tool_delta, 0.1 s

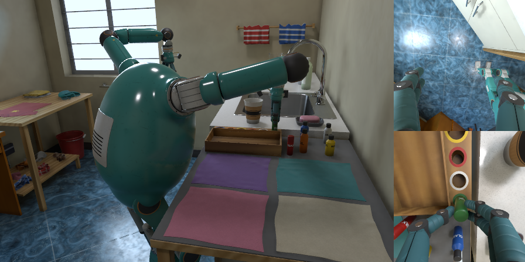R 326 434 1281, 0 100 0, 24 0 97, 16, tips 0 -16 145, 12 17 146, -12 16 146. L -164 318 1719, 0 100 0, 54 0 -84, 126, tips 0 75 145, 12 -74 147, -12 -74 147. Base. Camera 524, -1 35 94, 100 4 0

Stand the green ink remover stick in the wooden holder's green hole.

R500500502500500500485t500507498i500495498m500496499 L500500500 B500500500
